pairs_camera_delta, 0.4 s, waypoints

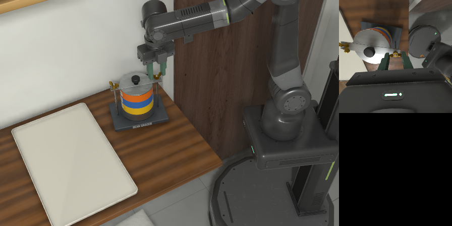R -42 -130 1455, 1 69 73, 87 -36 33, 34. Base. Camera 1140, -1 -69 -73

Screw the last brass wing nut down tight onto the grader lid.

position x=+0 y=+2 z=+2 rotation rx=+0.2 ry=+19.5 rz=+20.5 grip=+15 | base forward=+0 left=+0 turn_left=+0.0
